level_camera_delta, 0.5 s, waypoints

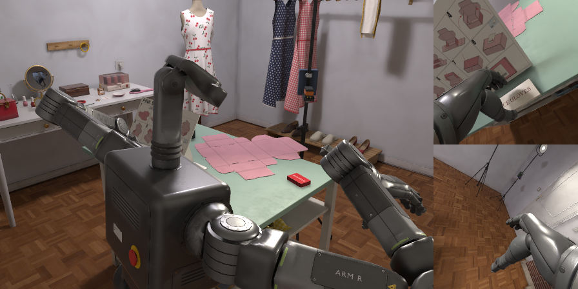R 400 472 729, 25 97 7, 93 -26 25, 96, tips 15 -12 123, 21 106 124, 4 106 125, -13 107 122, -28 104 102. L -302 655 1374, 0 100 0, -71 0 -70, 67, tips 15 -6 124, 21 -88 126, 4 -87 125, -12 -88 122, -28 -90 109. Base. Camera 1516, 0 37 93, 100 0 0

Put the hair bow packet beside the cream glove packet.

R500500500t500500500 L503470489500500500501t500501500i500500500m500500500r500500500l500501500 B500500500
